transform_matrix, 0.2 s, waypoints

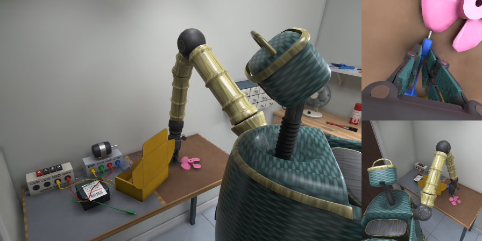R 547 -514 29, 6 4 -100, -64 77 0, 13. Base. Camera 142 582 820, 29 -86 -42, -94 -33 3
matrix: -0.768 -0.638 0.057 0.547 -0.637 0.770 0.041 -0.514 -0.070 -0.005 -0.998 0.029; gripper: 0.013
base: 0.000 0.000 0.000

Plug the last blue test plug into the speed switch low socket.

matrix: -0.765 -0.642 0.057 0.549 -0.640 0.767 0.042 -0.514 -0.070 -0.005 -0.998 0.035; gripper: 0.000
